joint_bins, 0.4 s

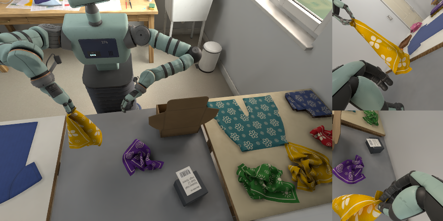R joints 112 51 -71 81 128 -93 46, 551 -71 1172, -13 -11 -99, 76 62 -17, 0, tips 13 36 102, 18 47 104, 4 48 104. L joints 49 78 -58 140 33 -38 67, 413 121 951, 29 -31 -91, -63 65 -42, 35, tips 13 -16 104, 18 -63 105, 3 -63 105. Torso joints 236. Base. Camera 988 191 1704, -58 14 -80, 16 99 6

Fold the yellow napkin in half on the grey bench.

128 127 128 127 129 127 128 0 128 128 128 128 128 128 128 128 128 128 128 128 128 128 128 128 110 128 128 128 128 128 128 128 128 128 128 128 128 128
